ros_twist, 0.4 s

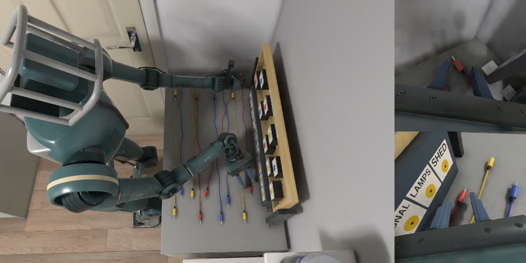R 574 -192 32, 30 -73 -61, -92 -38 0, 37. L 664 337 30, 64 48 -60, 60 -80 0, 41. Base. Camera 342 -460 1173, 5 43 -90, 98 -17 -3

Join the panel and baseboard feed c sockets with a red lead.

right_twist: {linear: {x: 0.014, y: -0.031, z: -0.042}, angular: {x: 0.00, y: -0.01, z: 0.00}}
right_gripper: {position: 0.037}
left_twist: {linear: {x: 0.029, y: 0.020, z: -0.044}, angular: {x: 0.00, y: 0.01, z: 0.00}}
left_gripper: {position: 0.041}
cmd_vel: {linear: {x: 0.000, y: 0.000}, angular: {z: 0.000}}
